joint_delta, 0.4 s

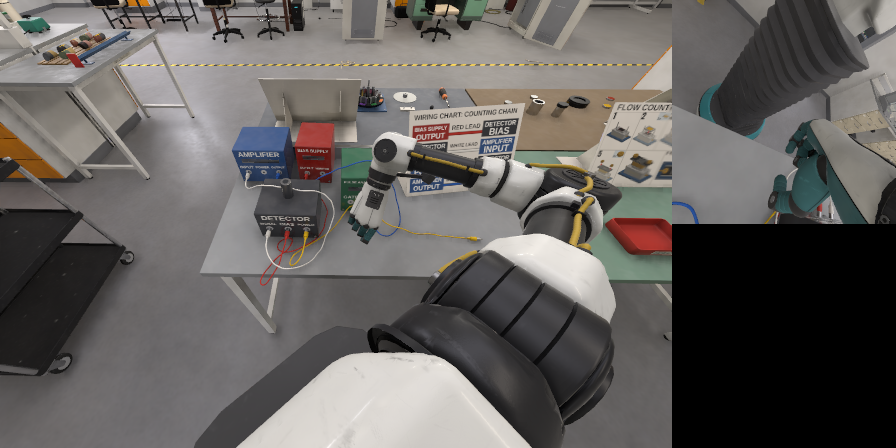R joints -6 76 119 106 -86 -103, 308 -356 1008, 23 2 -97, -58 81 -12, 19, tips 17 23 106, 17 71 108, 7 44 74, -10 40 66, -22 39 59. Torso joints 441. Base. Head -38 52. Camera 49 -53 1536, 48 -38 -79, -62 -79 0

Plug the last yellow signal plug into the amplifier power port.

R502497502498498503501t500500500i500500500m500500500r500500500l500500500 B478461545
